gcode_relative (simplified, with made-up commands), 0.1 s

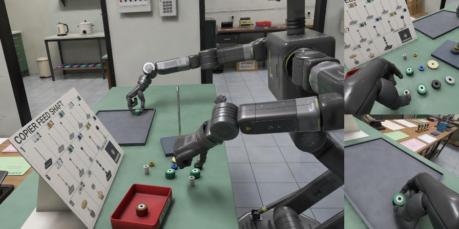R 683 -212 26, -17 39 -91, 92 40 0, 14, tips 15 26 124, 15 67 125, 6 44 64, -9 40 58, -21 40 52. L 403 395 85, -5 -42 -91, -99 13 0, 26, tips 15 -18 124, 15 -76 125, 6 -43 74, -10 -41 66, -21 -39 59. Base. Camera 364 1199 540, 10 -93 -35, -99 -8 -6

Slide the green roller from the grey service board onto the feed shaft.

T1 G91 G1 X0.0 Y0.0 Z0.0 A0.0 B0.0 C0.0 S0.2
T1 M100 (middle) 0.0 1.0 -1.5
T1 M100 (ring) -0.8 1.5 -1.5
T2 G91 G1 X0.0 Y0.0 Z0.0 A0.0 B0.0 C0.0 S26.4
